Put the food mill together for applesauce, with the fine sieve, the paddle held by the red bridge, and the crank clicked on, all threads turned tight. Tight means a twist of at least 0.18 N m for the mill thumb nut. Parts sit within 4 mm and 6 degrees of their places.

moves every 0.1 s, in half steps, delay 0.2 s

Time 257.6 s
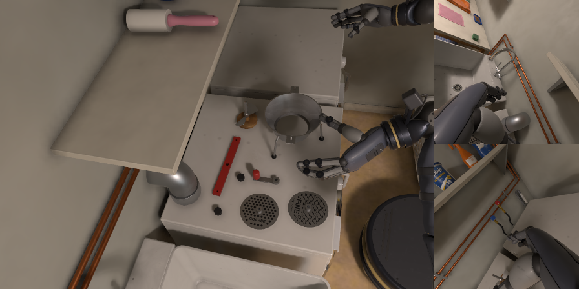C554 R572673474408530474478517596096t515488623i521606624m504606625r487607622l472604602e672678519 L529652353421527555547471583096t515512623i521394624m504394625r487393622l472396602e587678284

hold
Lm500502500
Li498500500m500519499r500511501l500502501
Li496500500m500544485r500542494l502524507
Li495500500m501555462r502563467l506554496
Lm502541456r503551448l507561468
Li498500500m502518469l505539455
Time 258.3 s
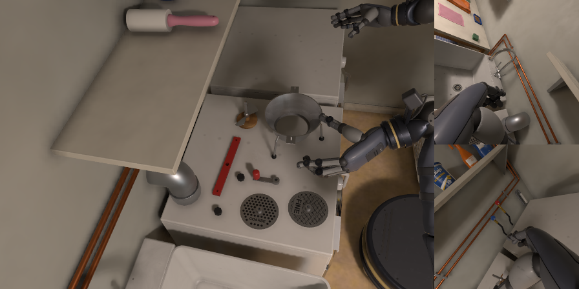C554 R572673474408530474478517596096t515488623i521606624m504606625r487607622l472604602e672678519 L529652353421527555547471583086t515512623i518395624m504428617r487423620l473411608e587678284

Lm501504487l501511465
Lm500501494l500499484
Lm500500495r500499495l500499494
Rm500498500 Ll501500497
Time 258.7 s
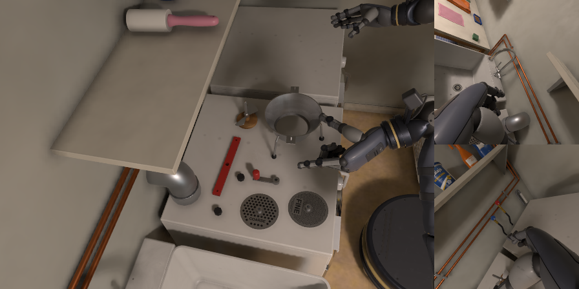C554 R572673474408530474478517596096t515488623i521606624m504606625r487607622l472604602e672678519 L529652353421527555547471583072t515512623i516395624m506456578r490461571l478462564e587678284

Ri498500500m500481499r500489501l500498501
Ri496500500m500456485r500458494l502476507
Ri495500500m502445462r502437467l506446496
Rm502459456r503449447l507439468
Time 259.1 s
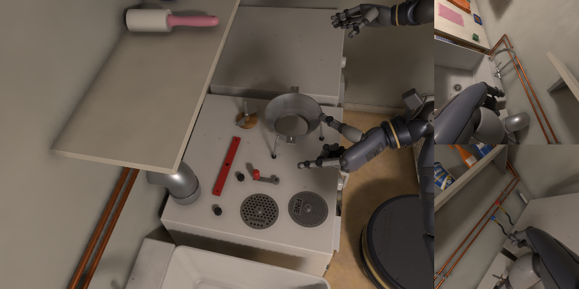C554 R572673474408530474478517596096t515488623i520606624m504594625r487599622l472602603e672678519 L529652353421527555548471583072t515512623i515394624m506456574r490460567l479461560e587678284

Ri498500500m502482469r502477457l505461455
Rl501488464
Rm500499494r500500496l500500486
Rm500500495r500500498l501500497
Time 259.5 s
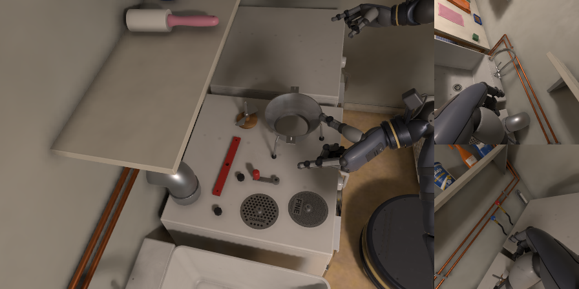C554 R572673474408530474478517596071t515488623i516605624m506544580r490540572l479537570e672678519 L529652353421527555547471583072t515512623i515394624m506456574r490460566l479461560e587678284

Rr500500498l501500498 B504500505
Rr500500498 B515500519
Rr500500498 B530501537
R486504498r500500498l500501499 L488506498 B542502553
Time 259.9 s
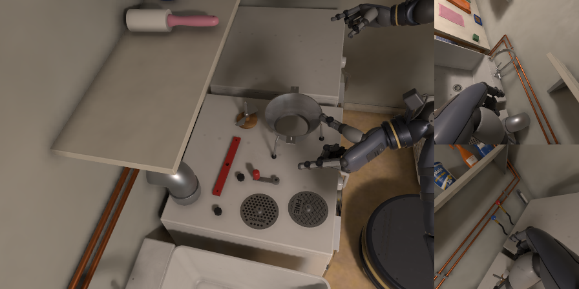C554 R571672474408530473477517596072t515488623i515605624m506544574r490540569l479538562e671678519 L529652352420527554547471584072t515512623i515394624m506456574r490460566l479461560e587678284

Rr500500498 B549503561
Rl500501499 L490506496 B551503562
Rr500501499 B548502557
B539502547
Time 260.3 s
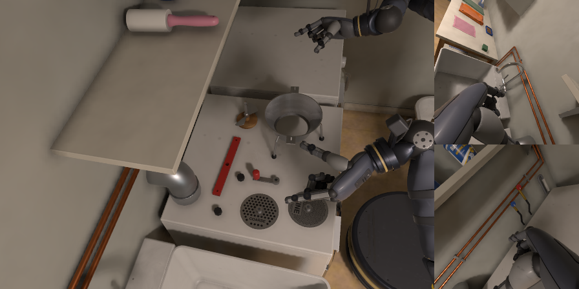C554 R538673458414530459462517591072t515488623i515605624m506544574r490540567l479539560e635678519 L517653332413527540532471590072t515512623i515394624m506456574r490460566l479461560e587678275

B527501534
L508496502 B512500515
R510496504 L508496504
L510494506
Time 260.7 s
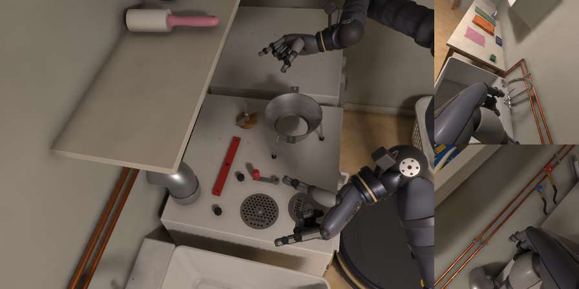C554 R515673442420530448451517585072t515488623i515605624m506544574r490540566l479539560e599678515 L510653314408527529521471593072t515512623i515394624m506456574r490460566l479461560e587678266

hold
R498502500
hold
hold
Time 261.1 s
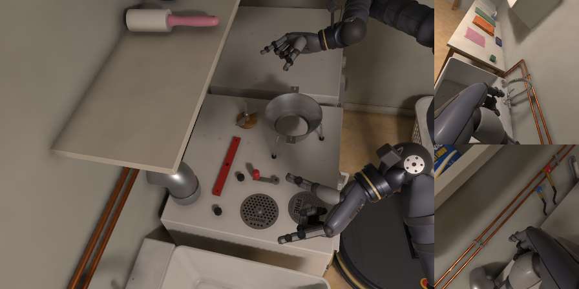C554 R517672444420530448451517586072t515488623i515605624m506544574r490540566l479539560e599678515 L512652316408527529521471593072t515512623i515394624m506456574r490460566l479461560e587678266

hold
hold
hold
hold
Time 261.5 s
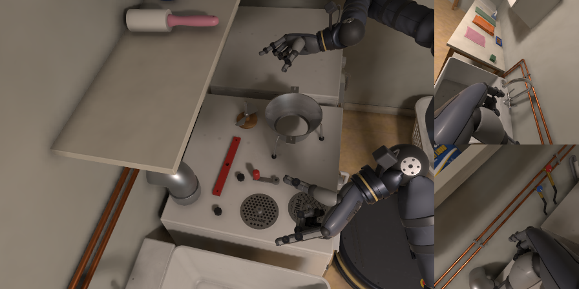C554 R517673443420530448451517586072t515488623i515605624m506544574r490540566l479539560e599678515 L511652315408527529521471593072t515512623i515394624m506456574r490460566l479461560e586678266

R498502496498498500500
R500508488494496498500
R502516474486492494500
R504522458478488490500e492502496
